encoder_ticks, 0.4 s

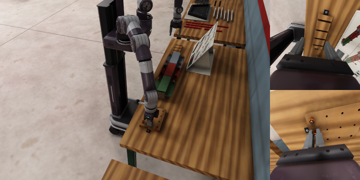R joints 53 68 19 58 1 34 -53, 361 -579 925, 1 0 -100, 0 100 0, 12. L joints 33 23 35 116 -2 6 -121, 294 339 1034, -1 0 -100, 100 0 -1, 68. Torso joints 899. Base. Camera 553 -1271 1855, -28 68 -68, 93 36 -2
2647,2827,2265,2708,2057,2434,1445,12,2421,2310,2446,3367,2031,2119,667,68,899,0,0,2048

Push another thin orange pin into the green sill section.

2647,2803,2268,2724,2056,2440,1445,0,2421,2311,2446,3367,2031,2119,666,68,899,0,0,2048
